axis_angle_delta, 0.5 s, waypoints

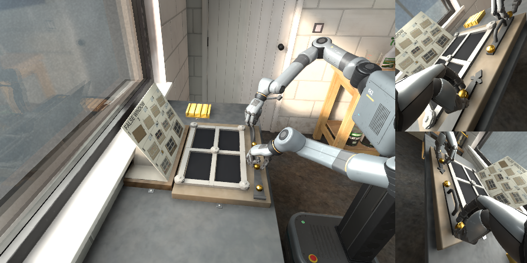R 550 -228 33, 1 1 -100, 65 76 2, 16, tips 16 29 124, 25 60 124, 6 63 124, -14 43 57. L 548 101 31, 0 0 -100, -88 47 0, 23, tips 16 -27 124, 25 -67 125, 6 -66 125, -14 -43 56. Base. Camera 703 862 718, 12 -81 -57, -99 -13 -1

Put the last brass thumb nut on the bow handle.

right position: -0.1 0.0 -0.4; rotation: -0.01 0.99 0.16 0.3; gripper: 0.1; thumb: 0.1 1.3 -0.4; index: 0.0 -0.2 -0.1; middle: 0.0 -0.8 -0.3; ring: 0.0 0.0 0.0
left position: 0.2 0.0 -0.1; rotation: -0.01 0.00 1.00 61.1; gripper: 2.9; thumb: 0.0 0.3 0.0; index: 0.0 -0.2 -0.1; middle: 0.0 -0.3 0.0; ring: 0.0 0.2 1.0
base: 0.0 0.0 0.0
